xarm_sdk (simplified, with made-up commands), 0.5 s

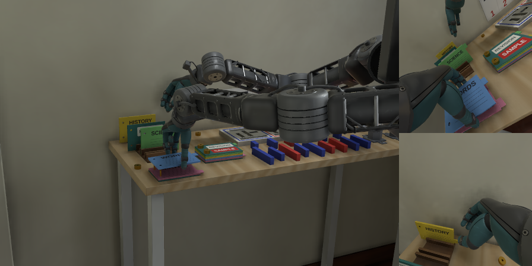R 668 -413 119, 52 8 -85, 34 -93 12, 22, tips 15 28 124, 23 65 125, 6 65 125, -10 40 66. L 624 -123 45, 6 0 -100, -40 92 -3, 81, tips 15 2 125, 24 -94 126, 6 -93 126, -10 -43 56. Base. Camera 578 1203 541, -1 -95 -30, -100 1 2
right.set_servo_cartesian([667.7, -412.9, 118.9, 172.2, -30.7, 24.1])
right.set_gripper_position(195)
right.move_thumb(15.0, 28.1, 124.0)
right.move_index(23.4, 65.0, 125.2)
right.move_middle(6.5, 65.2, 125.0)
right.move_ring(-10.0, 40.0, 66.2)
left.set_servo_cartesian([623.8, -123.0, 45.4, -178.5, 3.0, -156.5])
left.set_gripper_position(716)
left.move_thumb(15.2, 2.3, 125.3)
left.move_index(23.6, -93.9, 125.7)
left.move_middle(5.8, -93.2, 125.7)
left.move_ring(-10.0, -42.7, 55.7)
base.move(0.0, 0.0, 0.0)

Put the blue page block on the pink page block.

right.set_servo_cartesian([667.9, -412.9, 119.3, 172.2, -30.7, 24.1])
right.set_gripper_position(199)
right.move_thumb(15.0, 28.2, 123.9)
right.move_index(23.4, 65.4, 125.2)
right.move_middle(6.4, 65.9, 125.0)
right.move_ring(-10.0, 40.0, 66.3)
left.set_servo_cartesian([623.1, -123.8, 40.4, -178.5, 3.0, -156.4])
left.set_gripper_position(584)
left.move_thumb(15.0, -9.6, 126.6)
left.move_index(23.6, -88.8, 126.1)
left.move_middle(5.6, -85.4, 125.5)
left.move_ring(-10.0, -42.7, 55.6)
base.move(-0.1, 0.2, 0.0)
